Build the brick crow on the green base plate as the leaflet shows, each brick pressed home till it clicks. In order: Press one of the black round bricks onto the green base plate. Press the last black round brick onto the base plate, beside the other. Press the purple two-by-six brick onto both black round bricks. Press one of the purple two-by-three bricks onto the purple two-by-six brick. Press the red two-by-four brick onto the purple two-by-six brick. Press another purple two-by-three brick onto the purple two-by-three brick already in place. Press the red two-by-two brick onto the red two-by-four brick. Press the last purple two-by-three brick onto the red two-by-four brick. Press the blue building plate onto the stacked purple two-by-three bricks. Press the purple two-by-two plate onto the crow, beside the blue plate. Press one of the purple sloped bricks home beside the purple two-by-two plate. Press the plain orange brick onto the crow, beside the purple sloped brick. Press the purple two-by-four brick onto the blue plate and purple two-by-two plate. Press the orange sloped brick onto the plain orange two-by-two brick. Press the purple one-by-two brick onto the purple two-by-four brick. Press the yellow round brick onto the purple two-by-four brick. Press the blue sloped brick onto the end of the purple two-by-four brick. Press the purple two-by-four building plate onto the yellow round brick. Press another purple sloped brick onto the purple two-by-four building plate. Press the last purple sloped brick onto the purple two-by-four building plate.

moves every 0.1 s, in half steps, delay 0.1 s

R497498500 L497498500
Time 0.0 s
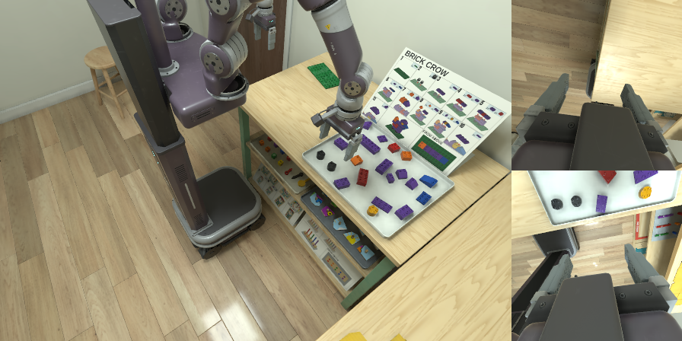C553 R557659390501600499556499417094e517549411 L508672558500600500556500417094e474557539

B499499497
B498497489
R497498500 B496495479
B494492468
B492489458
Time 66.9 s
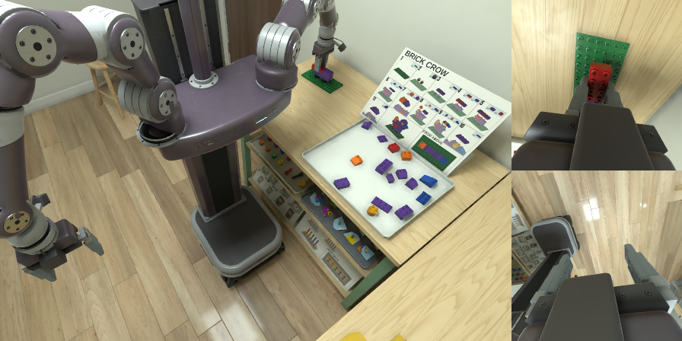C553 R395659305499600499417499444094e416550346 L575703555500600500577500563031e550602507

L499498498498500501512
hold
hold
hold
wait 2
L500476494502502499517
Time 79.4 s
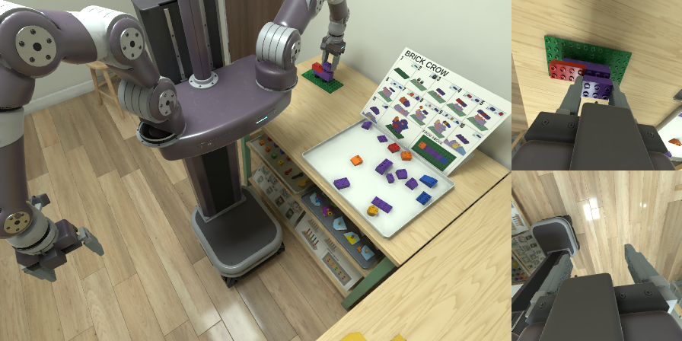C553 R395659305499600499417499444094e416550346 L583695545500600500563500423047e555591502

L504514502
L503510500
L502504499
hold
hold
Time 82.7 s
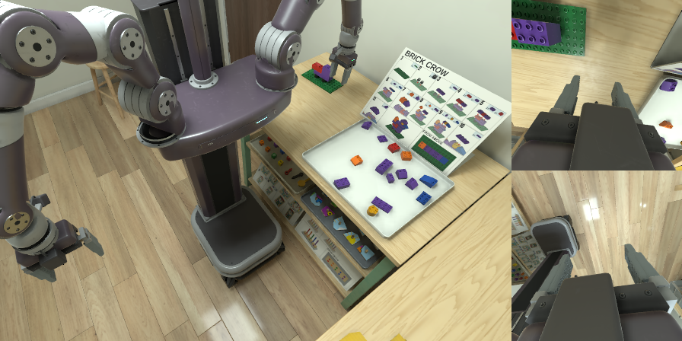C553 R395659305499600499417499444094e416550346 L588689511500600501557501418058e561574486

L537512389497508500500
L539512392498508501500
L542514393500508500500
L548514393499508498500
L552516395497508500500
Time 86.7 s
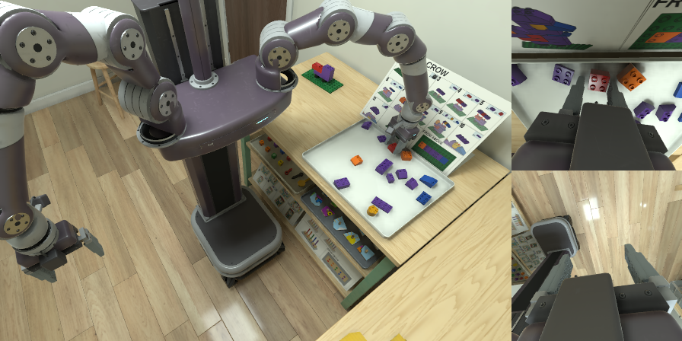C553 R395659305499600500417499444094e416550346 L631712435499600500539500408042e590599436

hold
hold
hold
L498498501500500500460
L498498501500500500460
L498498501500500500463
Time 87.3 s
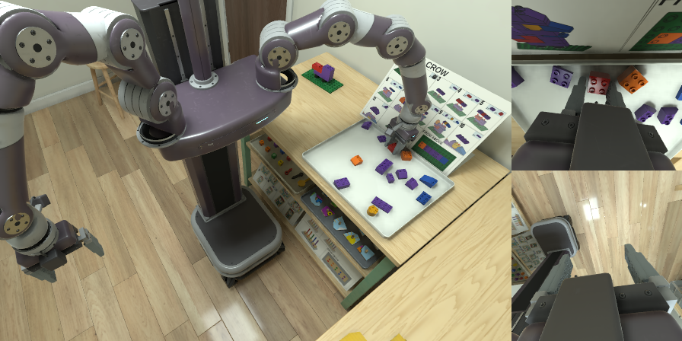C553 R395659305499600500417499444094e416550346 L631713435500600500539500408031e590600436

hold
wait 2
L498476501
L497452503
L489434520500506500500
L480428541500512500500
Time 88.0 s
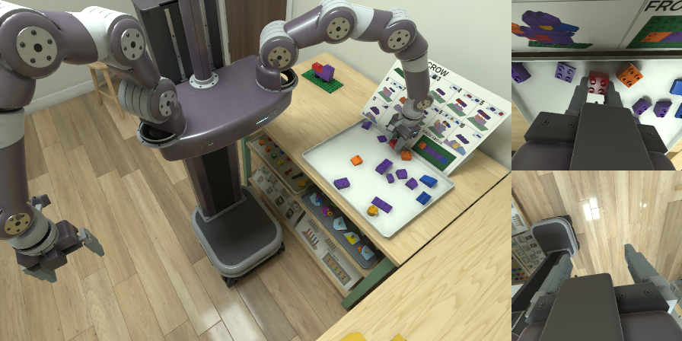C553 R395659305499600500417499444094e416550346 L631707435500600500538500408031e590595436

L470426560498518501500
L462430575500522503500
L460438585501526502500
L456446590501528502500
L455450592501528502500
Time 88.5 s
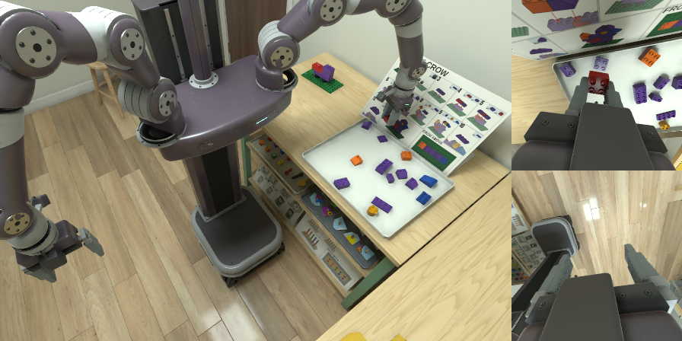C553 R395659305499600500417499444094e416550346 L624691451501600500522499402031e583577446

L455452592501528502500
L455456594501528502500
L453464596500528503500
L453478599500530503500
L451492600501530502500
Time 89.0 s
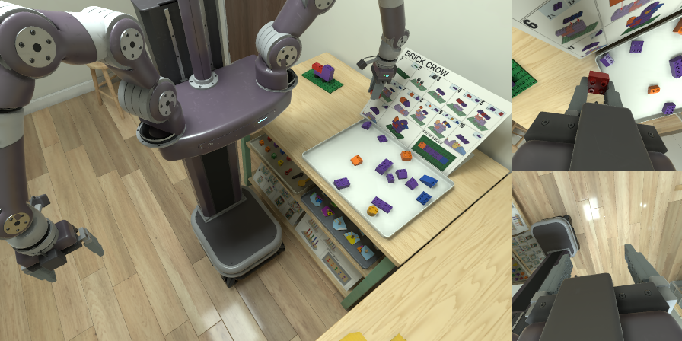C553 R395659305499600499417499444094e416550346 L611679478501600499494499400031e573566461

L451504600501530502500
L451510600501530502500
L453512601503532500500
L453514601503532500500
L451516600503530500500
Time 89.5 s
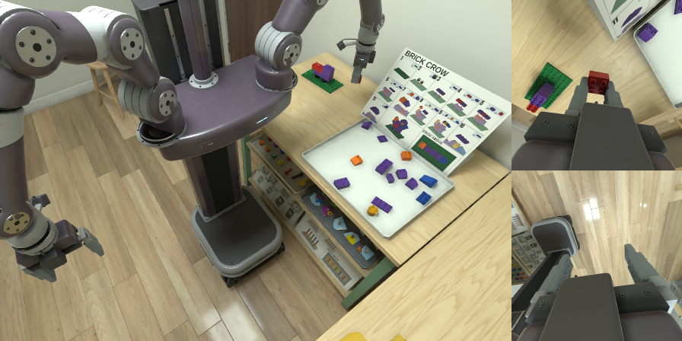C553 R395659305499600499417499444094e416550346 L599681504500600499466499406031e566568476

L451518600500530500500
L453516601500530500500
L453516599503530500500
L453516599503530500500
L453516599503530500500
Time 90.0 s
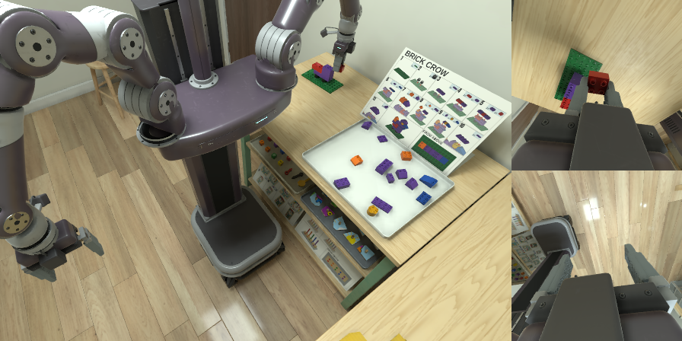C553 R395659305499600499417499444094e416550346 L587685530500600499442499419031e558576492

L453516599503530500500
L455516592503528500500
L465514573502524499500
L476512552502516499500
L488508529503508500500
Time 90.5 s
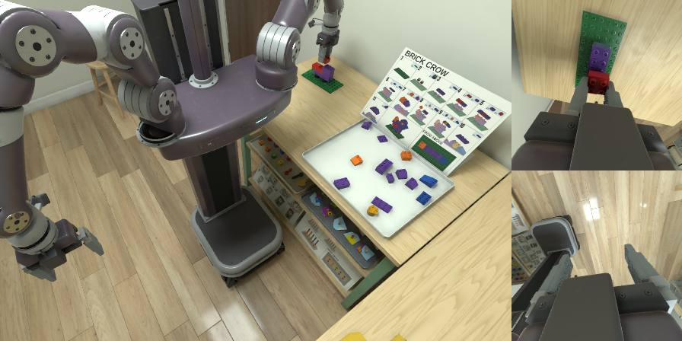C553 R395659305499600499417499444094e416550346 L577689553500600499424500435031e551589504

L495504510
L500500500
hold
hold
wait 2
L500498497
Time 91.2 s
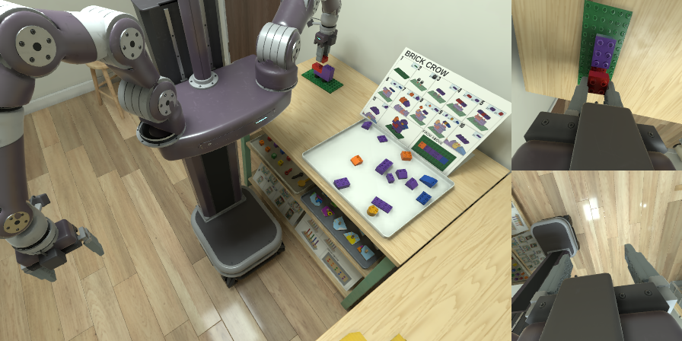C553 R395659305499600499417499444094e416550346 L575690555500600500423500436031e550592506

L502498496
hold
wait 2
L499506498
L496516498
L496522498
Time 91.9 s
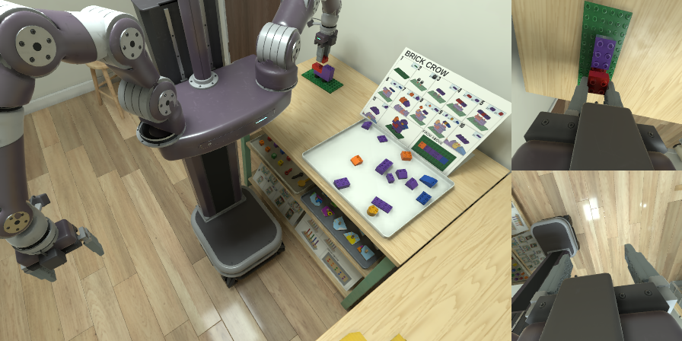C553 R395659305499600499417499444094e416550346 L576690555500600500423500436031e550592506

L500522497
L502518496
L502514496
L502512496
L502510499
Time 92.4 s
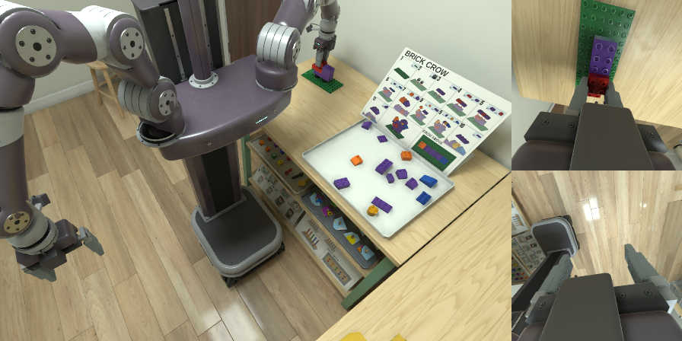C553 R395659305499600499417499444094e416550346 L575696555500600500423500436031e550597506

hold
hold
hold
L500496497
L499494498
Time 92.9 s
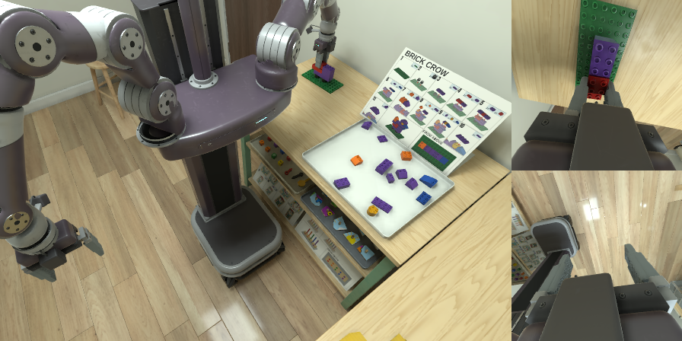C553 R395659305499600499417499444094e416550346 L576698555500600500423500436031e550598506

hold
hold
L500502500
L500510500
L500514497
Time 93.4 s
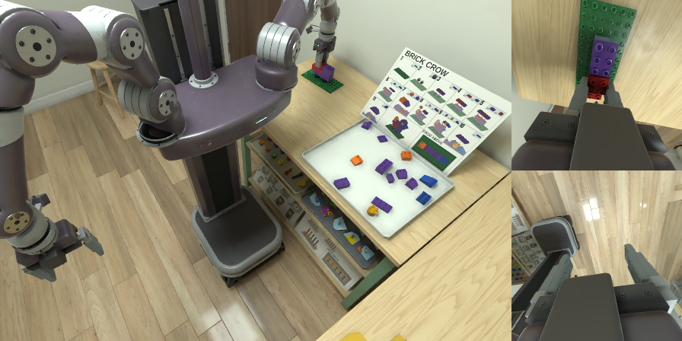C553 R395659305499600499417499444094e416550346 L575698555500600500423500436031e550598506

L500518497
L500518497
hold
hold
L500506497
L500500497
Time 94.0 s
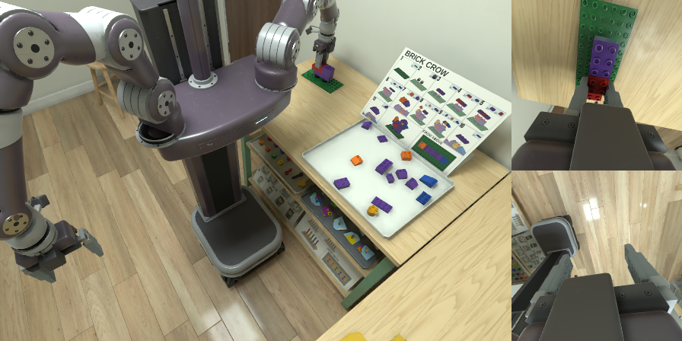C553 R395659305499600500417499444094e416550346 L575698555500600501423501436031e550599507

hold
hold
hold
L500500497498502501512
hold
